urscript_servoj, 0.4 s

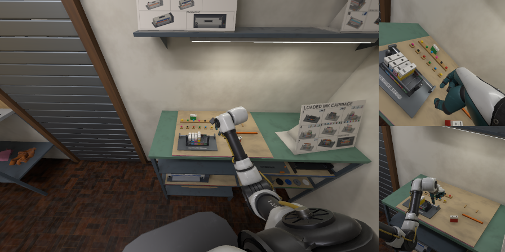R joints 20 23 104 18 -86 10, 523 -355 123, 0 -1 -100, 99 -11 0, 17, tips 15 24 124, 15 69 125, 7 44 74, -10 40 66, -21 39 59. Torso joints 398. Base. Camera 76 -30 665, 69 -22 -69, -31 -95 0
servoj([0.3528, 0.4004, 1.8156, 0.3092, -1.5003, 0.1791])
rq_move(209)
set_thumb([0.015, 0.024, 0.124])
set_index([0.015, 0.069, 0.125])
set_middle([0.007, 0.044, 0.074])
set_ring([-0.010, 0.040, 0.066])
set_little([-0.021, 0.039, 0.059])
set_torso([0.398])
set_base([0.000, 0.000, 0.0000])

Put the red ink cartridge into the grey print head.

servoj([0.2090, 0.8838, 1.7075, 0.9292, -1.2091, -0.0410])
rq_move(198)
set_thumb([0.015, 0.021, 0.125])
set_index([0.015, 0.072, 0.126])
set_middle([0.006, 0.044, 0.074])
set_little([-0.021, 0.038, 0.059])
set_base([0.000, 0.000, 0.0001])
